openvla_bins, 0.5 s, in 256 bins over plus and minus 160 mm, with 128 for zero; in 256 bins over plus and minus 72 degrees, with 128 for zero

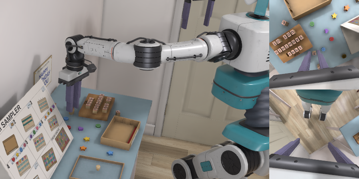R 275 -295 1804, -12 88 45, -80 18 -57, 128. L -239 66 1539, -12 88 45, -49 35 -80, 29. Base. Camera 817, 12 -88 -45

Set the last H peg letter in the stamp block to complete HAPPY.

128 128 128 128 128 128 255 127 133 130 128 128 128 0 128 128 128
